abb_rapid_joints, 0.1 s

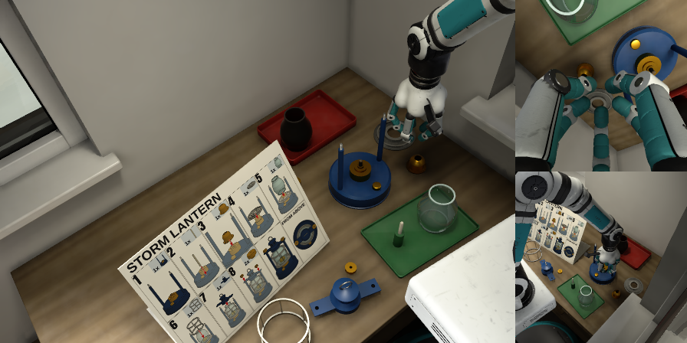R joints 10 16 126 0 37 -18, 469 -75 219, 1 -1 -100, 99 14 1, 27, tips 0 -22 147, 20 -7 146, 13 17 146, -12 17 146, -20 -7 146. Torso joints 773. Base. Camera -59 511 1065, 58 -22 -78, -49 -87 -12
MoveAbsJ [10.4,16.4,126.1,-0.4,37.1,-17.9], vmax, fine, tool0;
g_MoveTo 26.9;
Set_thumb [0.0,-21.9,146.5];
Set_index [20.0,-6.5,146.1];
Set_middle [12.7,17.2,145.8];
Set_ring [-12.2,17.1,146.0];
Set_little [-20.3,-6.7,145.9];
Set_torso [773.3];
Set_base [0.0,0.0,0.0];

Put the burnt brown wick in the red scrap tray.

MoveAbsJ [3.4,17.5,123.4,0.0,39.2,-11.2], vmax, fine, tool0;
g_MoveTo 23.9;
Set_thumb [0.0,-20.9,146.5];
Set_index [21.0,-6.5,147.1];
Set_middle [13.7,18.2,146.8];
Set_ring [-13.2,18.1,147.0];
Set_little [-21.3,-6.7,146.9];
